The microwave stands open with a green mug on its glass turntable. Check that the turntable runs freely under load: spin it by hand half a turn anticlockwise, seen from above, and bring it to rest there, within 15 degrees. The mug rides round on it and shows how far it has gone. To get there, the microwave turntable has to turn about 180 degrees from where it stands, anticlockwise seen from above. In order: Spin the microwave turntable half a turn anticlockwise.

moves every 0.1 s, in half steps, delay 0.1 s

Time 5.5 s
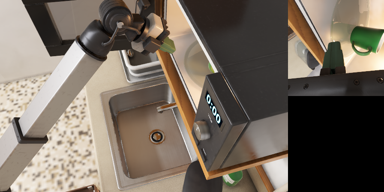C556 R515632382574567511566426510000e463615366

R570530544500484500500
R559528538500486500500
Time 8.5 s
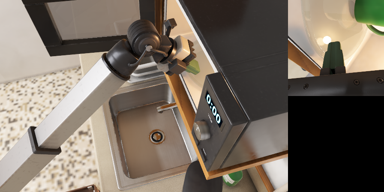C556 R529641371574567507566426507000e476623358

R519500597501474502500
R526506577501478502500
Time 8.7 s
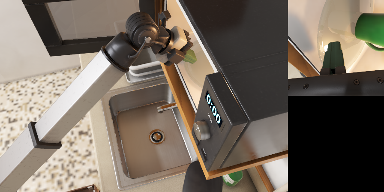C556 R529641381573567514565425513000e476623365

R528514551500484500500
R518520524
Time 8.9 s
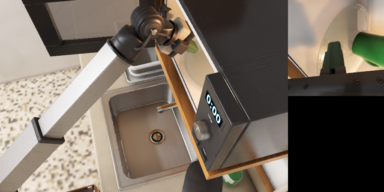C556 R532641390571567520565426518000e479623370

R506522506
R494514489502502499500
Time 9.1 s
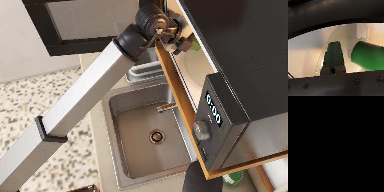C556 R534644393571567522564426521000e482625373

R487510480501506502500
R481508465501510502500
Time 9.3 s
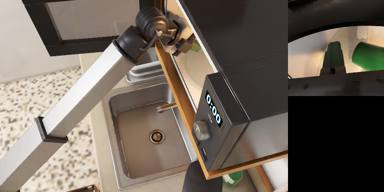C556 R534644393572566522563425520000e481626372

R478510451499514503500
R479510432499518503500
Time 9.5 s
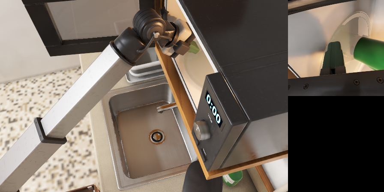C556 R531644389573566520563425517000e477626369

R486510419499522503500
R499512410499524503500
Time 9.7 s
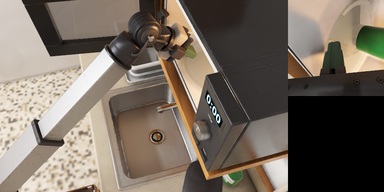C556 R529644383573566516565425514000e475626364

R510512410499524503500
R524510414499524503500
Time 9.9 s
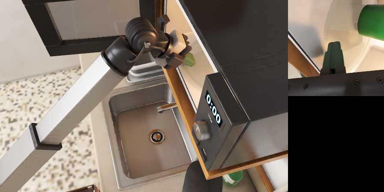C556 R529644374574566511565425509000e475626358

R535510417499524503500
R540510431499522503500
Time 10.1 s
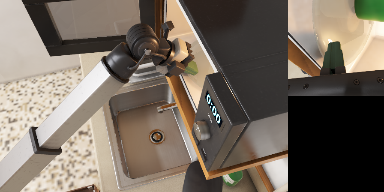C556 R531644366575566505566425504000e478626354

R538510445499518503500
R534510461499514503500
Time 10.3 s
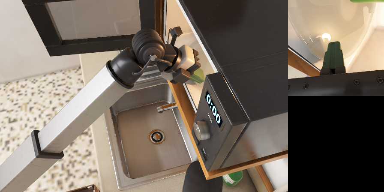C556 R535644360575566501566425500000e481626351

R528510471499512503500
R516510482
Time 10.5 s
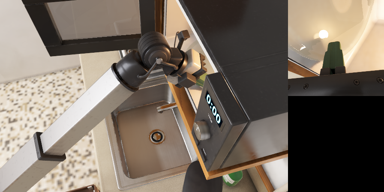C556 R537644358575566499566425498000e483626350

R508510489
hold
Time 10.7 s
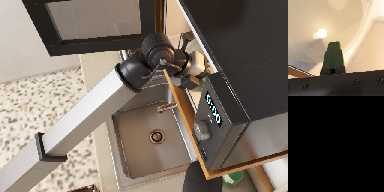C556 R539644356575566497566425497000e484626350

hold
R503496494
R501484493
